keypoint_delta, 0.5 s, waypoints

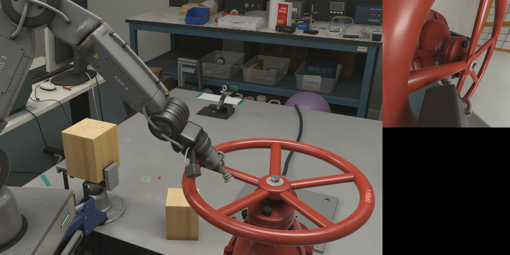R 90 498 815, 69 72 -6, 72 -69 8, 40. Base. Camera 953, 0 41 91, 100 0 0

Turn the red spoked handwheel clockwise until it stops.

R508501524500499498501499497 B500500500
